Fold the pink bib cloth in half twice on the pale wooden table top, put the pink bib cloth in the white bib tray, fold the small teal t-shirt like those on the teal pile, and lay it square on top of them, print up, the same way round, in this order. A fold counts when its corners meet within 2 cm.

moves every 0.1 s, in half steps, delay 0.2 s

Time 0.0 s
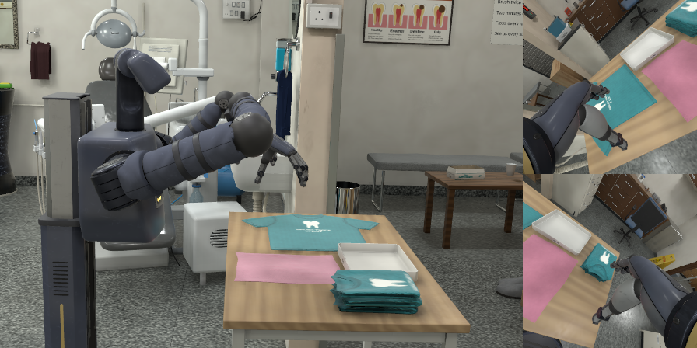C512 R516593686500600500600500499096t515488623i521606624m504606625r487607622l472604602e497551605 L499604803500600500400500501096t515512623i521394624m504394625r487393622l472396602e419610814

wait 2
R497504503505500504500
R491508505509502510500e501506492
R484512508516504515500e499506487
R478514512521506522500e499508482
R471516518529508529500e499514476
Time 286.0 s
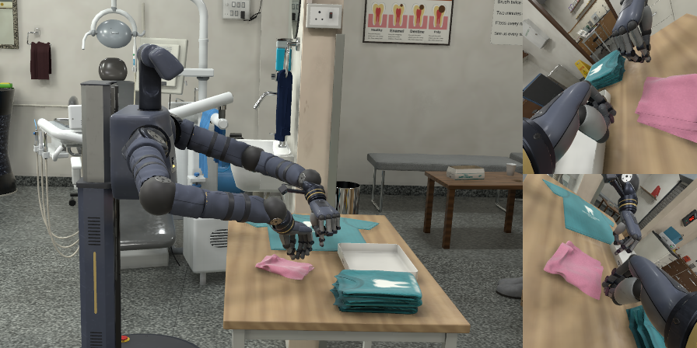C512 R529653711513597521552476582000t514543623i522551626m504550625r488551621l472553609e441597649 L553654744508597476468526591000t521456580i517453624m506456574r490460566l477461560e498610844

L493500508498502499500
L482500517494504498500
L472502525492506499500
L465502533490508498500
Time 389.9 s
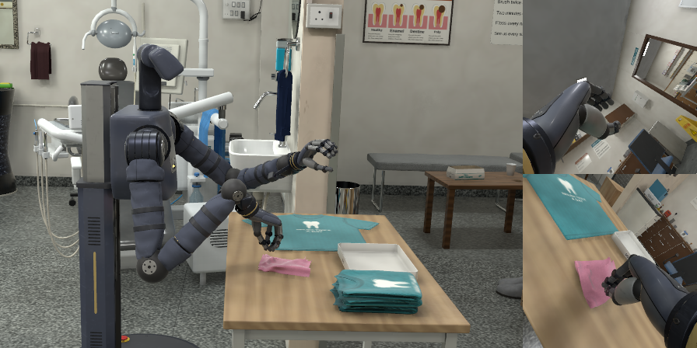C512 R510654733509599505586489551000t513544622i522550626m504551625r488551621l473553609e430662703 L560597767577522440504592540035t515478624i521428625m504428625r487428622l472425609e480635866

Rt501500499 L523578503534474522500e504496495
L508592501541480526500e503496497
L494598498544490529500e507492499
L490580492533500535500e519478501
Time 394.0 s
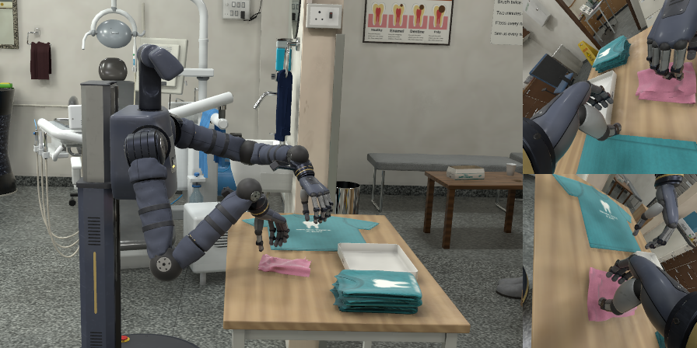C512 R511656742503600503558495581044t515517624i521576625m504576625r487577621l472579609e440659700 L547643772507599488454514588043t515482624i521424625m504424625r487424622l472422609e494608868

R502504516499478502500 L500502506
R502506516499478502500 L500502504
R500512515497478501500 L500502504
R500516517497478501500 L503504508
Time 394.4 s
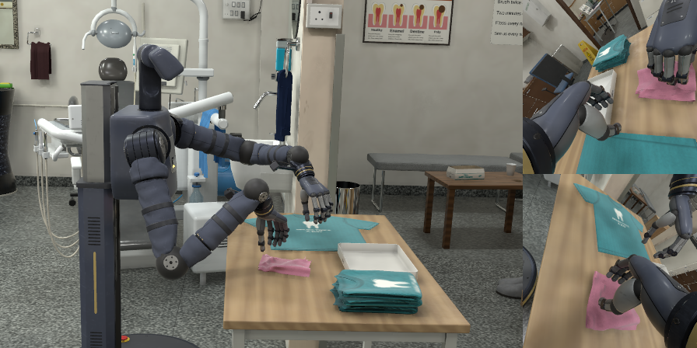C512 R511657746501600502543498590044t515517624i521576625m504576625r487577621l472579609e445658700 L547643773507599488454514588043t515482624i521424625m504424625r487424622l472422609e493609869

R500518515497480501500 L504504510
R499520513500484500500 L504504510
R498516510500488500500 L503504508
R500512506500490500500 L502502505
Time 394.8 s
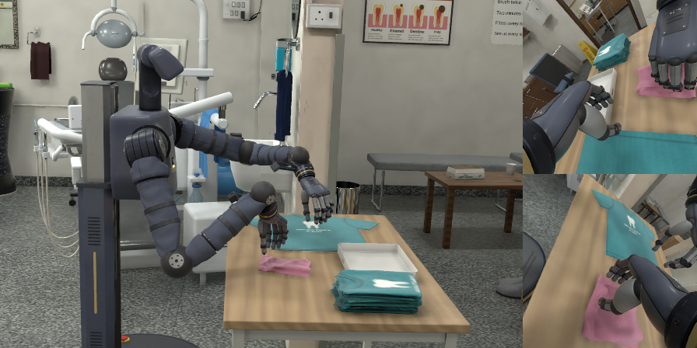C512 R511661749500600500529500596044t515517624i521576625m504576625r487577621l472579609e447657700 L548644775507599488454514588043t515482624i521424625m504424625r487424622l472422609e493609870

hold
hold
hold
R499500502e502490479
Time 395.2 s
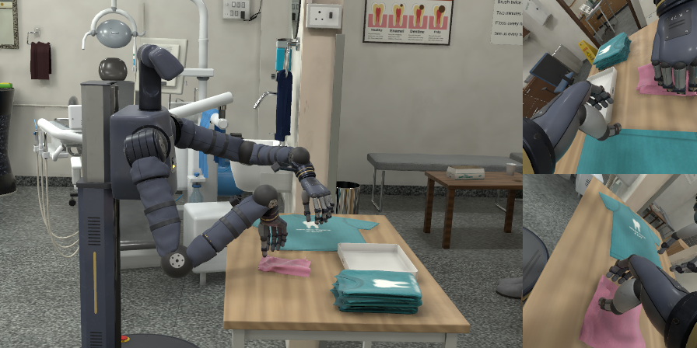C512 R511663750500600500525500597044t515517624i521576625m504576625r487577621l472579609e447657700 L548644776507599488454514588043t515482624i521424625m504424625r487424622l472422609e493609870

Re507472445
Re511458425
R501500498500500500500e514450424
Re517444427
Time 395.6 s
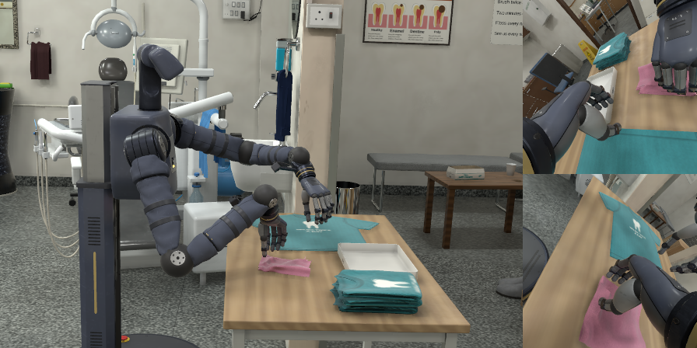C512 R511663750500600500525500597044t515517624i521576625m504576625r487577621l472579609e449652690 L548644776507599488454514588043t515482624i521424625m504424625r487424622l472422609e493609870

Re517440431 L500500500
Re516438440
Re517438447
Re519436454
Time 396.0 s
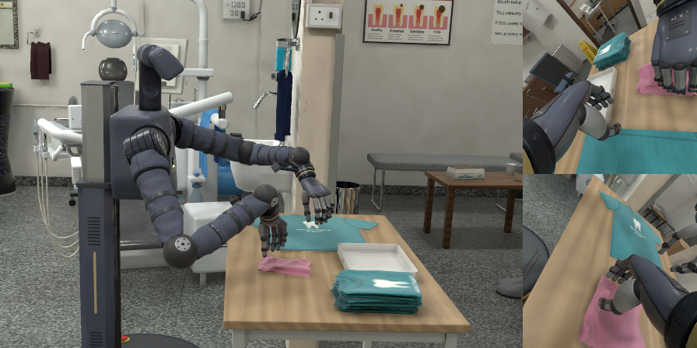C512 R511663750500600499525500597044t515517624i521576625m504576625r487577621l472579609e453639675 L548644776507599488454514588043t515482624i521424625m504424625r487424622l472422609e493609870

Re519436458
Re519438464
Re518440471
Re518442477
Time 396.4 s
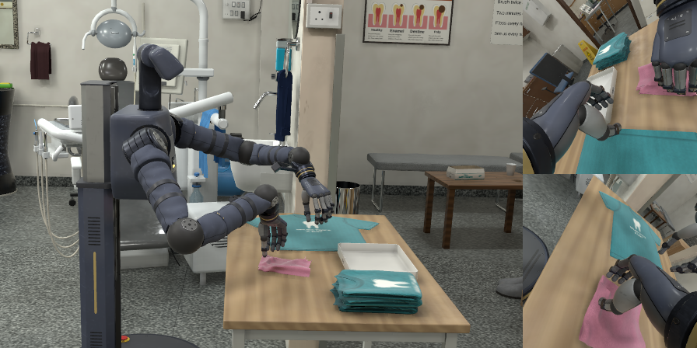C512 R511663750500600500525500597044t515517624i521576625m504576625r487577621l472579609e457625666 L548645776507599488454514588043t515482624i521424625m504424625r487424622l472422609e493609870

Re518444482
Re517446485
Re518444488
Re518448492
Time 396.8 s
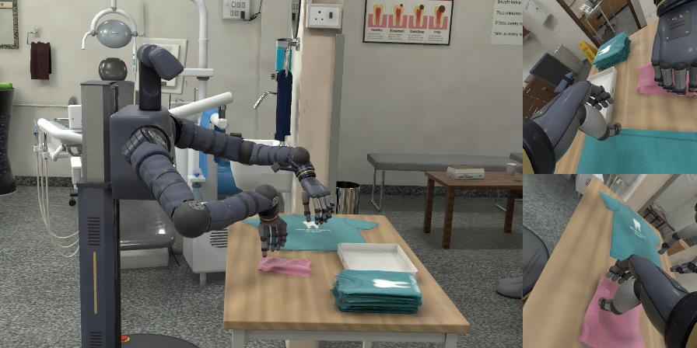C512 R511663750500600500525500597044t515517624i521576625m504576625r487577621l472579609e461612662 L548644776507599488454514588043t515482624i521424625m504424625r487424622l472422609e493609870

Re517450494
Re517450496
Re516450498
Re518450503
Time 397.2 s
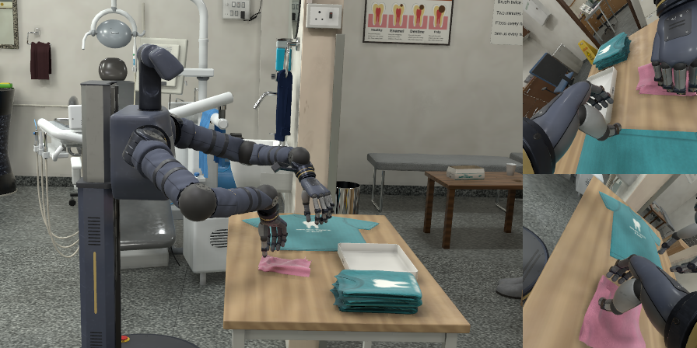C512 R511663750500600500525500597044t515517624i521576625m504576625r487577621l472579609e465601660 L548645776507599488454514588043t515482624i521424625m504424625r487424622l472422609e493609870

Re516458504
hold
hold
hold
